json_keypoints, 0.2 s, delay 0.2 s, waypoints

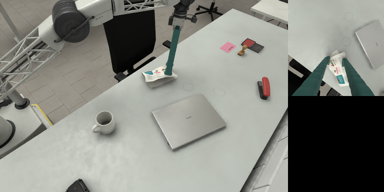R 517 985 819, 8 -11 -99, 55 -83 14, 72. Camera 943 306 1535, -41 45 -79, 70 71 4
{"arm": {"points": [508.4, 998.7, 938.3, 492.3, 1022.9, 813.2, 542.6, 947.2, 825.8]}}

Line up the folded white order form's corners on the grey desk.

{"arm": {"points": [507.6, 1002.0, 925.0, 491.4, 1025.3, 799.0, 544.4, 946.9, 814.1]}}
